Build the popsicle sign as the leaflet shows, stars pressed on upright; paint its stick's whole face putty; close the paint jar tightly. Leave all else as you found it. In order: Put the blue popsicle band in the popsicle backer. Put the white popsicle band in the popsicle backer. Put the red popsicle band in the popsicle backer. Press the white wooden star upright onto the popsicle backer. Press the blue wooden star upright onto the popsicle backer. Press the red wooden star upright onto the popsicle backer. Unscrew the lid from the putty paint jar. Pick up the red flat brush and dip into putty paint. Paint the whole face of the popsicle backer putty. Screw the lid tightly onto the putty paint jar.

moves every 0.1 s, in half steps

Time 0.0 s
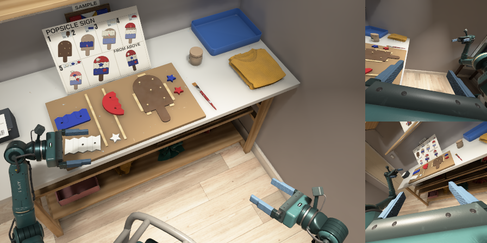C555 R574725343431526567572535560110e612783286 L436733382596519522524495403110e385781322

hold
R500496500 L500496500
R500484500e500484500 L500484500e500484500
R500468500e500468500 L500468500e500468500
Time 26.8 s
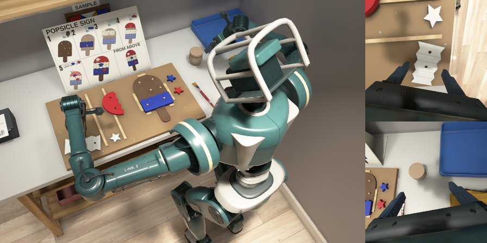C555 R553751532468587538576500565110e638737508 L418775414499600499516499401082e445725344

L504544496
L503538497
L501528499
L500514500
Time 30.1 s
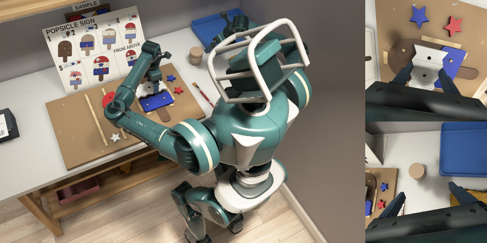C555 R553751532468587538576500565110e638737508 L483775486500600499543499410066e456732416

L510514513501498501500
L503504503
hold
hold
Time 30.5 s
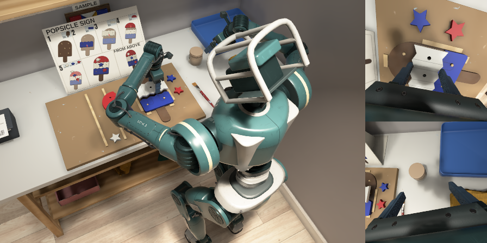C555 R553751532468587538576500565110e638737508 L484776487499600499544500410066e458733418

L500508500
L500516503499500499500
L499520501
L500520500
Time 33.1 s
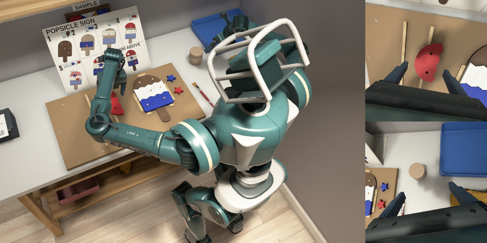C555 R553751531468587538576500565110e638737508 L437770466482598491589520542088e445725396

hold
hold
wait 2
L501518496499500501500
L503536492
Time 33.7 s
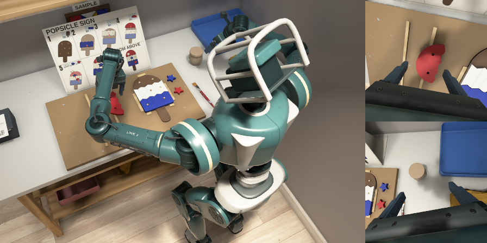C555 R553751532468587538576500565110e638737508 L437770466482598491588520542088e445725396

L503546489
L501542490
L501534496
L501526499
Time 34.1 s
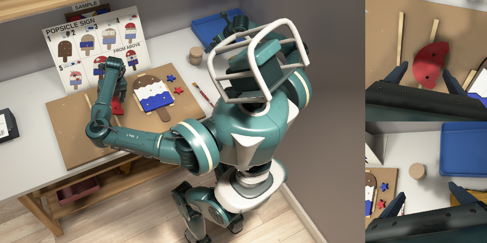C555 R553751531468587538576500565110e638737508 L437780464482598490588520542088e444729394

hold
L500504500499500501460
L500500500499500501460
L500500500500500500460
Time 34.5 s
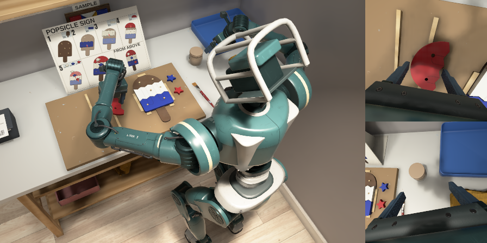C555 R553751532468587538576500565110e638737508 L437781464481598490588521542077e445730394

L500500500500500500460
L500500500500500500490
L500500500500500500490
L500496500500500500490
L501474501
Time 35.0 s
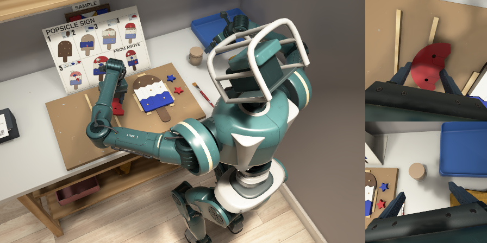C555 R553751532468587538576500565110e638737508 L437781464482598490588521542072e445730394

L504454507499506499500
L523456526499530496500
L542472545497556492500
L555486561496572490500
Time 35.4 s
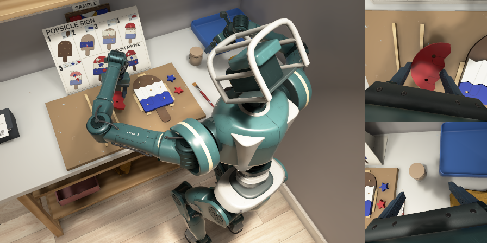C555 R553751531468587538576500565110e638737508 L442773469483598492596518522072e446726398

L559496565497576489500
L562502568497580489500
L561502567497580489500
L562502565497580489500
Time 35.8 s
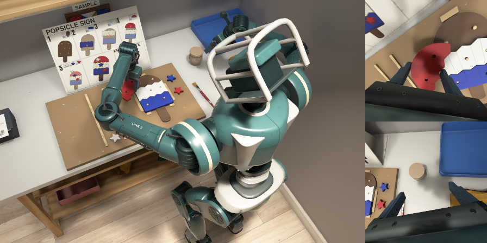C555 R553751531468587538576500565110e638737508 L455773483489599498593510464072e451726410

L562500565497582489500
L562500565497580489500
L558502561497576489500
L545512545497558492500
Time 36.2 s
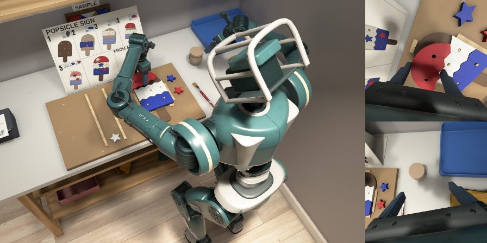C555 R553751532468587538576500565110e638737508 L468773497497600499557501418072e460724423

L524518527499534496500
L511512511501516499500
L503504503
hold
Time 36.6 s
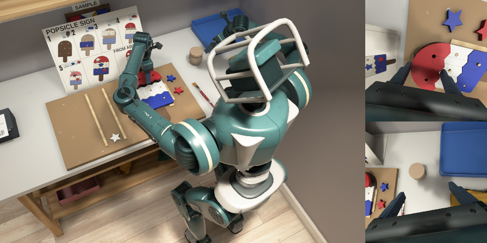C555 R553751531468587538576500565110e638737508 L472776501499600500543500410072e464725426

hold
L500506500500496500500
L500512500500494500500
L499514499
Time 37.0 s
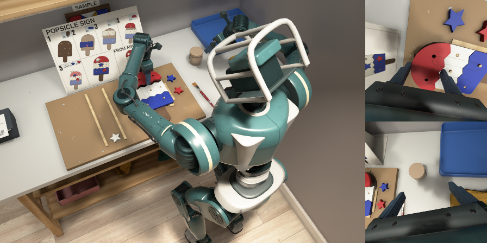C555 R553751532468587538576500565110e638737508 L472776501499600500545500411072e464726426

L499514499500496500500
L497514500
L500514500
L500510500
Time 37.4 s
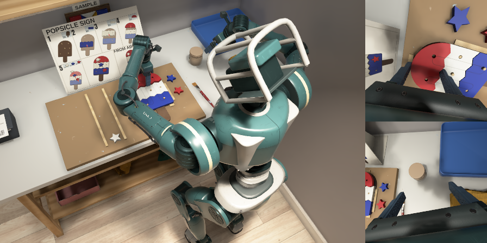C555 R553751532468587538576500565110e638737508 L471780501499600500547500412072e464727426

L500504500501500499510
L500502500501500499509
hold
hold
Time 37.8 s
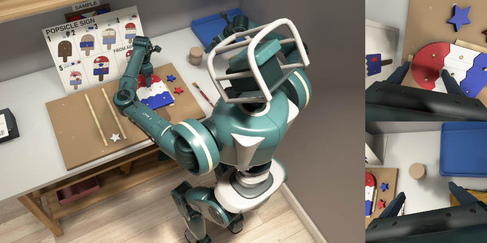C555 R553751532468587538576500565110e638737508 L471780501499600500547500412081e463728426

hold
hold
L500474500
L499450493500494500500
L489450466500468500500
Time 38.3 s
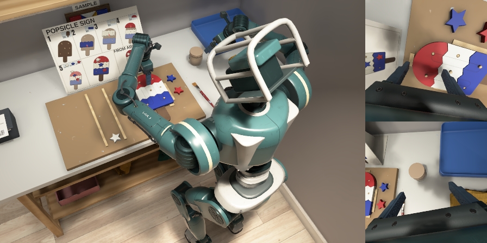C555 R553751532468587538576500565110e638737508 L471775500499600500548501412081e463725426

L479470436500440500500
L472486418500424500500
L472496415500420500474
L473502422500424500500
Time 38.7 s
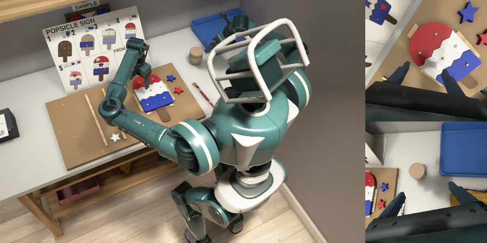C555 R553751531468587538576500565110e638737508 L466771485499600500585501447076e452725411

L476502431500432500500
L478502429499432499500
L476502425499430499500
L475502424500428500500
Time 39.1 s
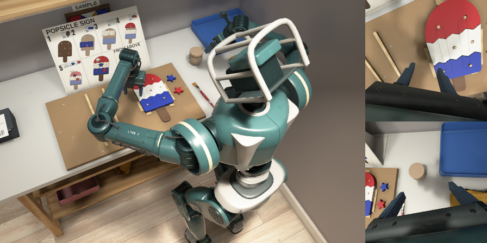C555 R553751532468587538576501565110e638737508 L461771469499600500600501496055e445727396

L476502425500428500500
L476500431499432499500
L478500432499434499500
L476502428500430500500
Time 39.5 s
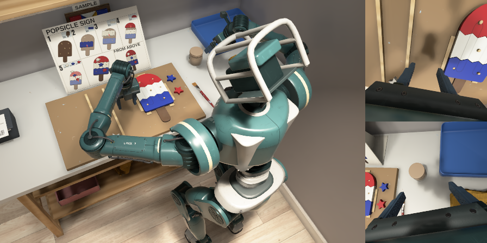C555 R553751532468587538576500565110e638737508 L456771453499600499589501546055e442728381

L473502422500426500500
L475502426500430500500
L478500432500434500500
L476500425500428500500
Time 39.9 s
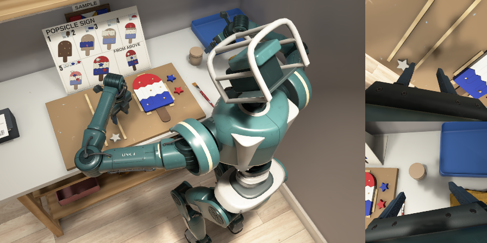C555 R553751532468587538576500565110e638737508 L451772437499600500553501585055e441727364

L473502416500420500500
L476502425500430500500
L483500446499448499500
L490500470499470499500
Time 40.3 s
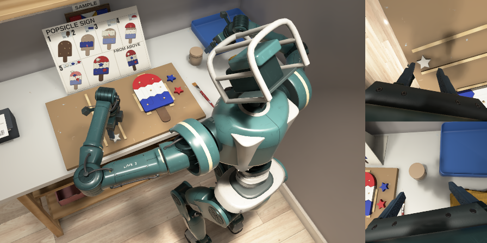C555 R553751531468587538576500565110e638737508 L446772422499600499506501600055e444724348

hold
L500500500500500500500
hold
L500502500
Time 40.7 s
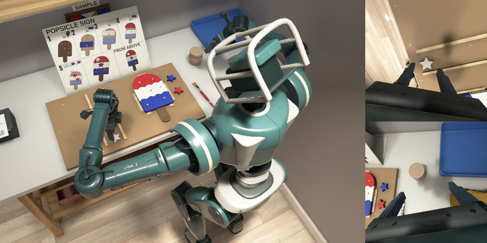C555 R553751532468587538576500565110e638737508 L446772421500600499501501600055e445723346

L503518500
L506536500501500499500
L507542499
L506540497
